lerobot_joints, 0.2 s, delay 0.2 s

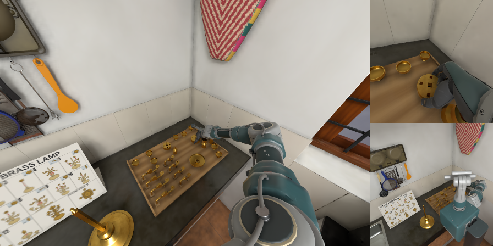R joints 56 70 -90 66 46 -21 97, 574 -551 34, 32 23 -92, 59 -81 0, 45, tips 15 5 125, 15 87 125, 6 44 68, -10 40 60, -21 41 54. Torso joints 863. Base. Head -40 38. Camera 120 -63 701, 60 -50 -62, -64 -77 0
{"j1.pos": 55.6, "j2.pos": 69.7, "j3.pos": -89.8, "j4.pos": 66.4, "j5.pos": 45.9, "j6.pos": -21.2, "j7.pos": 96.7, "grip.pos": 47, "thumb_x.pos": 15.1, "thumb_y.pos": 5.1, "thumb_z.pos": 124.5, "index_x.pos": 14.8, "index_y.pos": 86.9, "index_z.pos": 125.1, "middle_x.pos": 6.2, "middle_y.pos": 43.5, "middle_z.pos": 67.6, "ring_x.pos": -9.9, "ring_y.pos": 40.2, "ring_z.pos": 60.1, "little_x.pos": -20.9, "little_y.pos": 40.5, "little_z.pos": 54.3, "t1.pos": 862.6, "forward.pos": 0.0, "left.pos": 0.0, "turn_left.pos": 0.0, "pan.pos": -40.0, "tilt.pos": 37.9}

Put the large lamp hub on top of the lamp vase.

{"j1.pos": 64.7, "j2.pos": 75.4, "j3.pos": -93.6, "j4.pos": 77.1, "j5.pos": 53.1, "j6.pos": -25.2, "j7.pos": 86.2, "grip.pos": 32, "thumb_x.pos": 17.6, "thumb_y.pos": 38.0, "thumb_z.pos": 120.5, "index_x.pos": 18.2, "index_y.pos": 53.5, "index_z.pos": 120.0, "middle_x.pos": 6.3, "middle_y.pos": 43.5, "middle_z.pos": 63.1, "ring_x.pos": -9.9, "ring_y.pos": 41.2, "ring_z.pos": 57.3, "little_x.pos": -21.3, "little_y.pos": 41.4, "little_z.pos": 51.3, "t1.pos": 861.8, "forward.pos": -0.2, "left.pos": 0.1, "turn_left.pos": 0.0, "pan.pos": -40.0, "tilt.pos": 37.9}
